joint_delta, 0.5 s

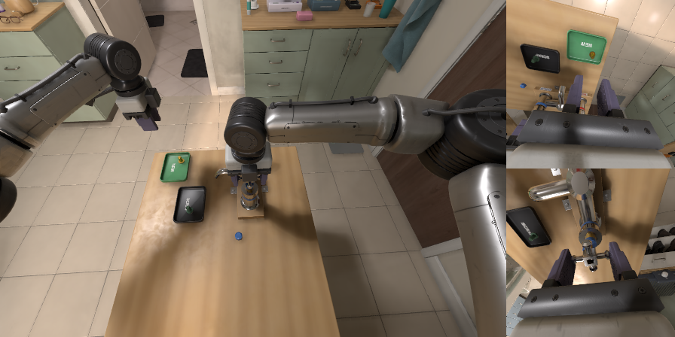R joints 103 18 -101 100 101 -82 80, 487 -11 167, 0 0 -100, -1 -100 0, 57. L joints 96 32 -88 67 92 -96 -55, 656 249 208, 0 0 -100, 100 1 0, 26. Torso joints 301. Base. Camera 231 -4 588, 55 -4 -83, -6 -100 0

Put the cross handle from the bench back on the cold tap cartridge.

R487502495504486513503490 B500500500
